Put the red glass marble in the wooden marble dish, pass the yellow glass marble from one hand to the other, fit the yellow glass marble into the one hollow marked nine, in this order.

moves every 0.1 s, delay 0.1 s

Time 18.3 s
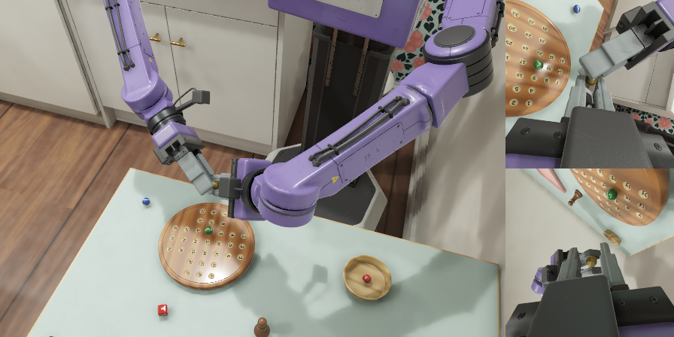C552 R485668375556536426527577557030e437610489 L488668378451567556507439579015e581614396

R488500505 L505502497497498496500
R480499509 L506505494493497492500
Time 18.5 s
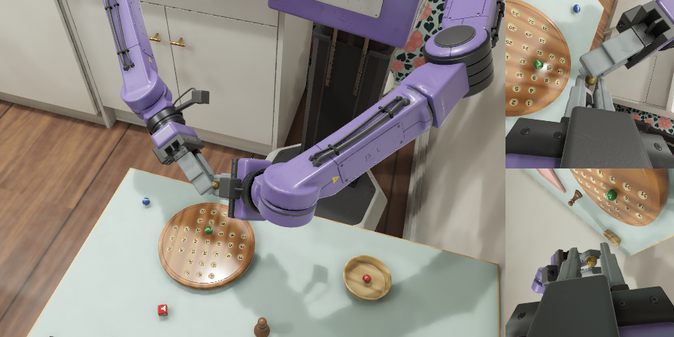C552 R485668375556536426527577557030e437610489 L489668378451567556507439579015e582613396

R472495514 L505509492489495487500e499486502
R467491519 L502513490485493482500
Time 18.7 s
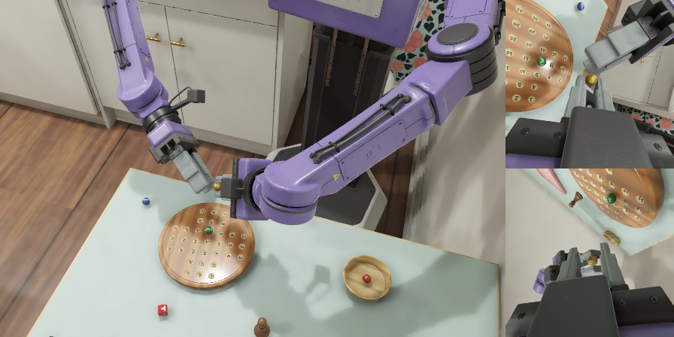C552 R482668376556536425527578557030e436610490 L490669377452570553504441581015e582612396

R469490520 L500515488482491478500
R475490517 L499516487480490477500
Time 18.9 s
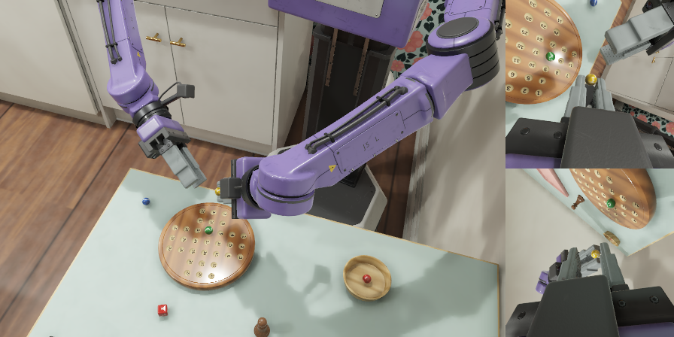C552 R477667379556536425527578557030e435608494 L490671376458578546496448585015e581609397

R484493512 L499516486479490476500
L500516485478490476500
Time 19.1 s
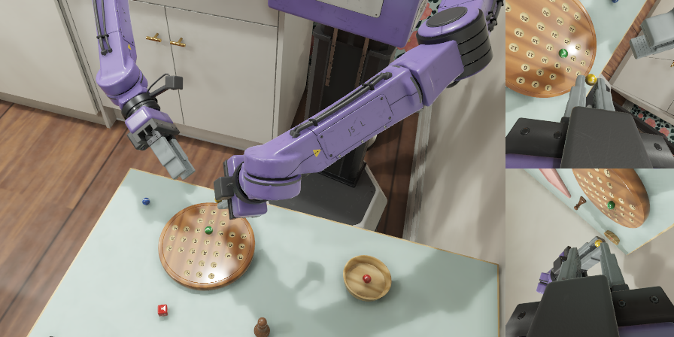C552 R472665383556535425527578557030e434606497 L490674374467588535485458590015e577606399

L500516486479491477500
L500516488481491479500
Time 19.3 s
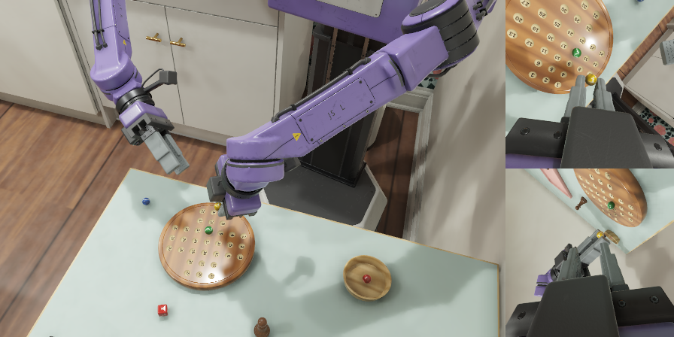C552 R470665384556536425527578557030e433605499 L490677371478595522475472593015e571604403

L501516491485493483500
L501514495489495488500
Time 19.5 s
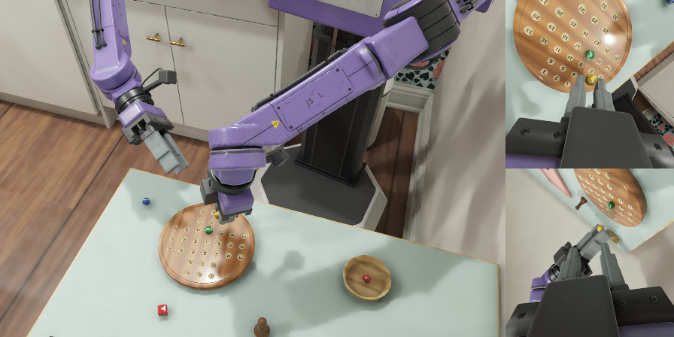C552 R470665384556536425527578557030e433605499 L490679369489599510467487593015e565605407

L501510497
L500505499497499497500
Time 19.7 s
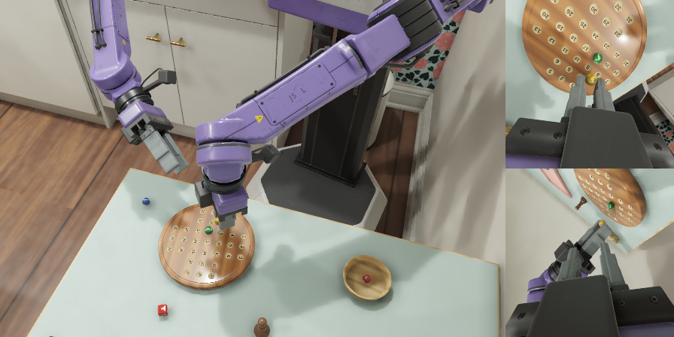C552 R470665384556536425527578557030e433605499 L490682368497600503463496593015e561607410

hold
L500501500
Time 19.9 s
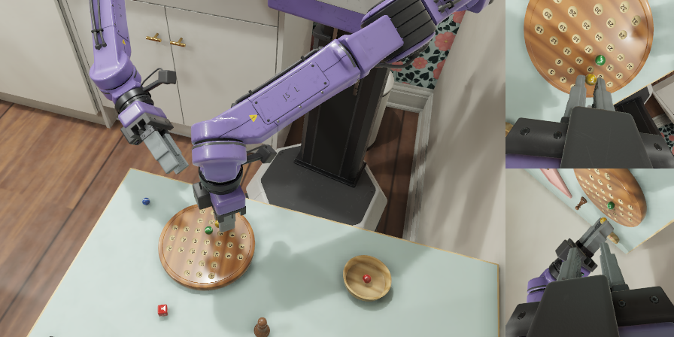C552 R470665384556536425527577557030e433605499 L490683368499600501462499593015e560608411

hold
hold
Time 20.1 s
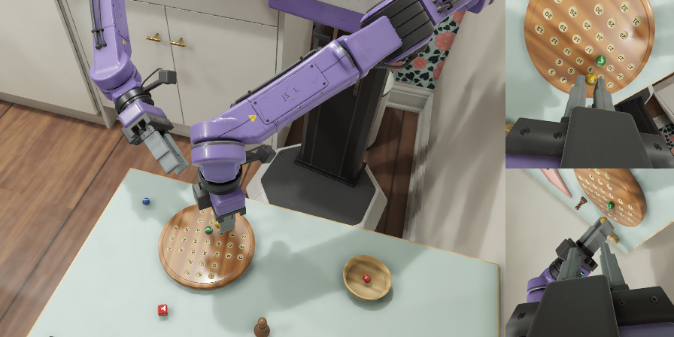C552 R470665384556536426527578557030e433605499 L490683367500600500462500593015e560609411

L500505500
L501510500
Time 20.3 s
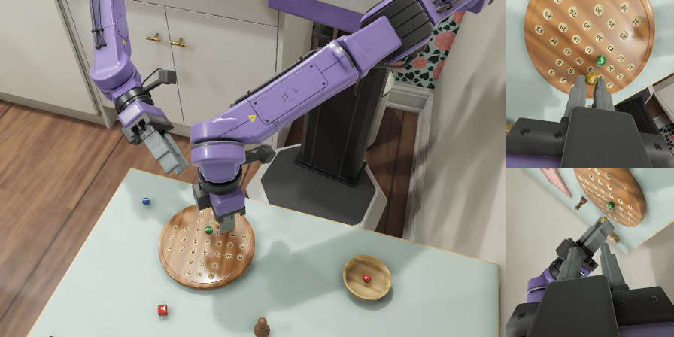C552 R470665384556536426527577557030e433605499 L490683367500600500462500593015e559609411

L501516500
L501518500
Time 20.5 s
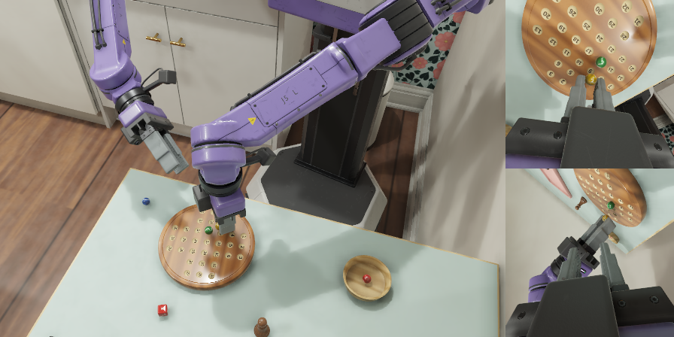C552 R470665384556536425527577557030e433605499 L490685367500600500462500593015e559610411

L500515500
L500509500
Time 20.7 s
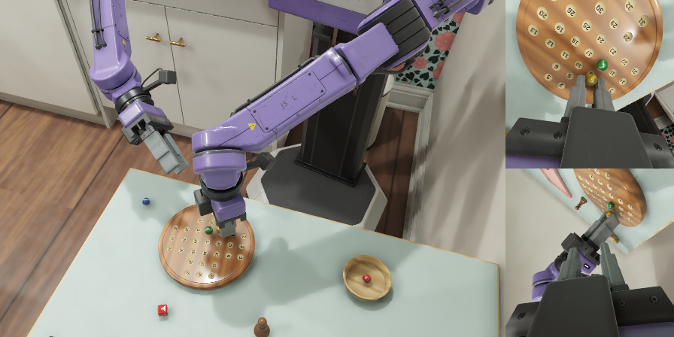C552 R470665384556536426527577557030e433605499 L491689368500600501462500593015e559611411

hold
hold
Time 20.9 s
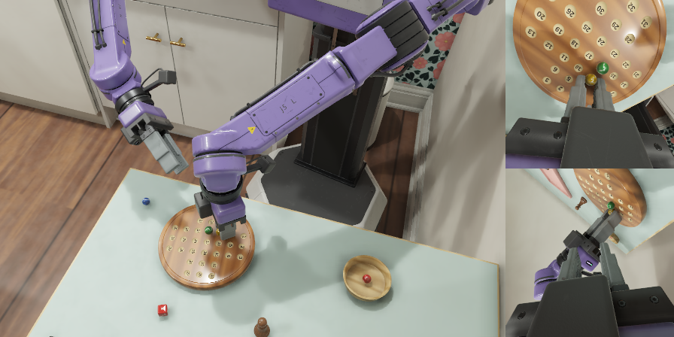C552 R470665384556536426527577557030e433605499 L490690367500600500462500593015e559613411

hold
L500501500500500500510
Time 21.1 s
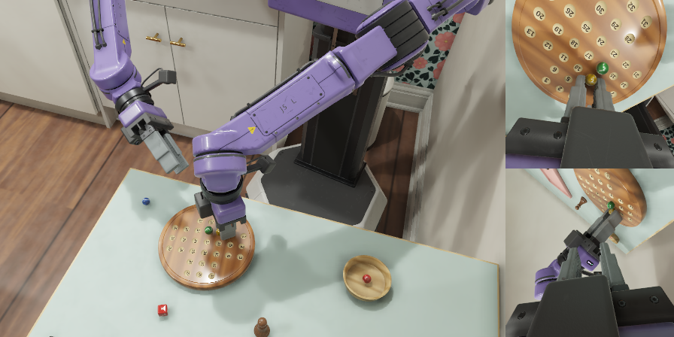C552 R470665384556536426527578557030e433605499 L491690368500600500462500593015e559613411

L500501500500500500507
hold
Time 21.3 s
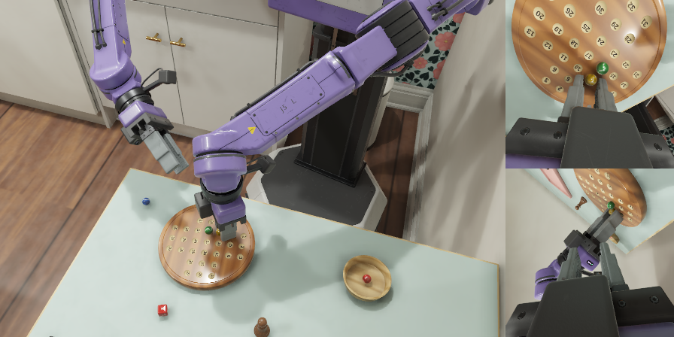C552 R470665384556536426527578557030e433605499 L491690368500600500462500593024e559613411

hold
L500499500
L500496500
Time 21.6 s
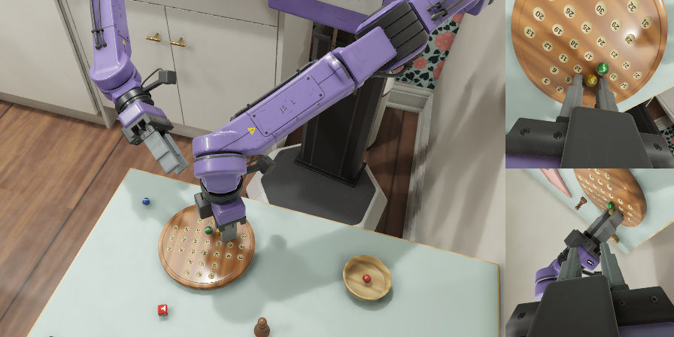C552 R470665384556536426527577557030e433605499 L490690368500600500462500593022e559613411

L500491500
L501480500
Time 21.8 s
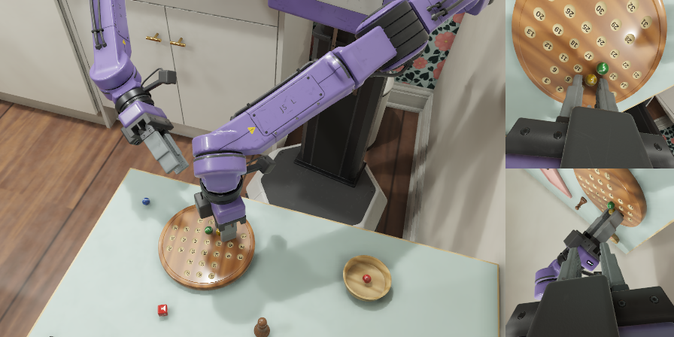C552 R470665384556536426527577557030e433605499 L490690368500600500462500593022e559613411

L501468500
L501456500
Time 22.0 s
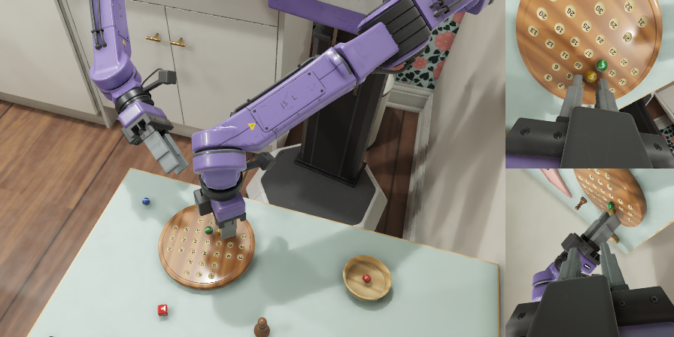C552 R470665384556536426527577557030e433605499 L491687368500600500462500593022e559611411

L500451501
L500456501
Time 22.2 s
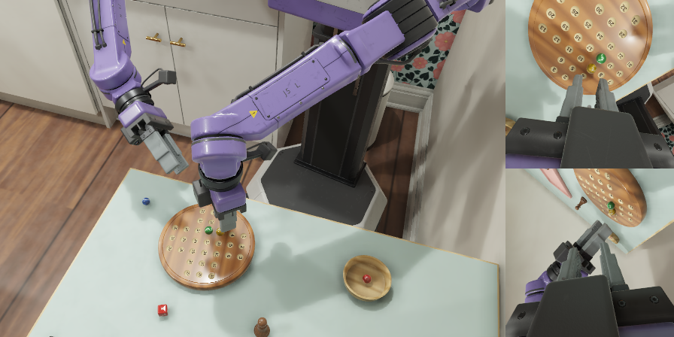C552 R470665384556536426527577557030e433605499 L491679367500600500462500593022e560607411

L500467500
L500481500
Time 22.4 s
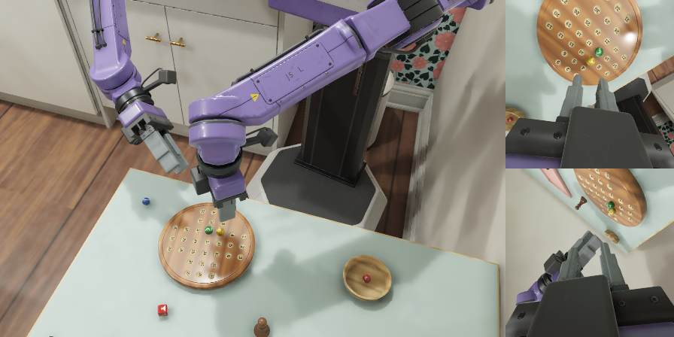C552 R470665384556536426527578557030e433605499 L491672368500600500462500593022e561602411

hold
hold
